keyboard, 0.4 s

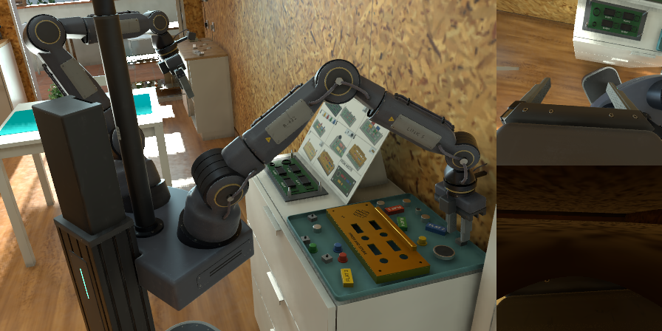R 469 634 900, 13 99 5, 35 0 -94, 32. L -224 369 1387, 29 95 10, 32 0 -95, 110. Base. Camera 1493, -3 43 90, 100 7 0

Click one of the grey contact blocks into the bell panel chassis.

R> d1 f18 w1
